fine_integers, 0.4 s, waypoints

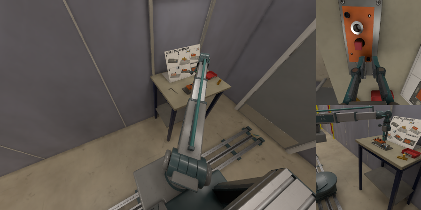R 614 -548 924, 0 0 -100, 100 7 0, 15. Base. Camera 24 137 1558, 58 -27 -77, -43 -90 0
61445,-54816,92439,21417,22978,-48,1544,0,0,0

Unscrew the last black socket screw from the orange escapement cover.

60444,-52699,94948,29967,9448,-41,1547,1,-19,0
